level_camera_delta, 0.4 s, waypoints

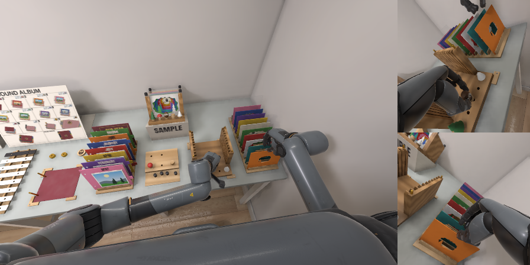R 308 609 351, 0 100 0, -14 0 99, 13, tips 17 32 124, 25 62 125, 6 62 125, -13 40 67. L 66 714 292, 1 100 0, -45 1 -89, 8, tips 16 -28 124, 25 -62 125, 6 -44 67, -13 -41 60. Base. Head -8 55. Camera 777, 0 82 57, 100 0 0

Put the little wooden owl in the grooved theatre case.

R500500500t500500500i500500500m500500500r500500501 L500502501500499500492t501495499i500506499m500500500r500500501 B500500500
